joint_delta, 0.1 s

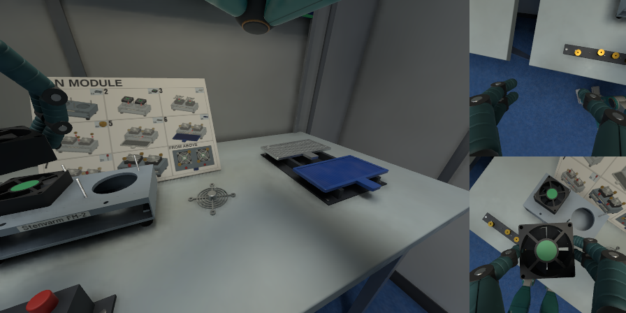R joints 93 38 -61 117 -109 97 -10, 426 3 203, 35 8 -93, 25 -97 1, 74, tips 0 -48 145, 12 44 147, -12 44 147. L joints 46 95 -23 136 -95 86 -49, 370 338 194, 27 8 -96, -26 -95 -15, 96, tips 0 57 145, 12 -56 147, -12 -55 147. Torso joints 468. Base. Head -46 25. Camera 172 -66 251, 63 -65 -42, -72 -70 0

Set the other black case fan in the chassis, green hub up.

R517440481411480480468485t500525497i500480498m500480498 L500500501501501499500501t500500500i500499500m500500500 B500500500 E500500
